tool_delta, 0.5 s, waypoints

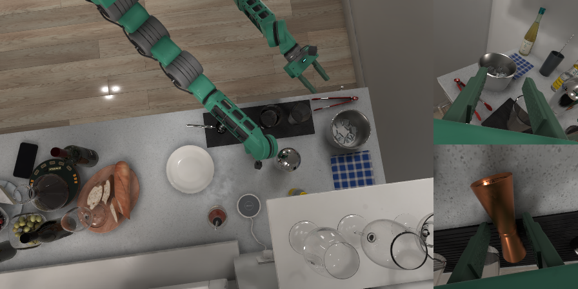R 158 1355 165, 0 98 19, -98 4 -21, 50. L 369 1136 343, 68 28 -67, -70 0 -71, 56. Base. Camera 2282, 0 99 12, 100 0 0

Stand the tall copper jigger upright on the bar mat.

R500500500500501500450 L500500500 B500500500
